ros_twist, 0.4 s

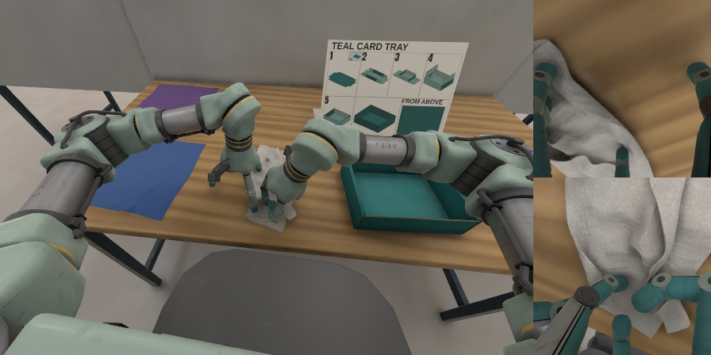R 417 54 816, 6 38 -92, -40 -83 -37, 10, tips 0 -1 147, 17 9 108, -17 9 109. L 460 136 819, -1 5 -100, -8 100 5, 142, tips 0 82 146, 71 -42 146, -71 -41 147. Base. Head 9 49. Camera 103 12 1278, 65 10 -75, 15 -99 0

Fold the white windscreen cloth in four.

right_twist: {linear: {x: 0.000, y: 0.000, z: 0.000}, angular: {x: 0.00, y: 0.00, z: 0.00}}
right_gripper: {position: 0.010}
right_thumb: {thumb_x: 0.000, thumb_y: 0.002, thumb_z: -0.004}
right_index: {index_x: 0.000, index_y: 0.000, index_z: 0.000}
right_middle: {middle_x: 0.000, middle_y: 0.000, middle_z: 0.000}
left_twist: {linear: {x: -0.002, y: 0.000, z: -0.009}, angular: {x: 0.00, y: 0.00, z: 0.00}}
left_gripper: {position: 0.142}
left_thumb: {thumb_x: 0.000, thumb_y: 0.000, thumb_z: 0.000}
left_index: {index_x: 0.000, index_y: 0.000, index_z: 0.000}
left_middle: {middle_x: 0.000, middle_y: 0.000, middle_z: 0.000}
cmd_vel: {linear: {x: 0.000, y: 0.000}, angular: {z: 0.000}}
head: {pan: 0.00, tilt: 0.00}
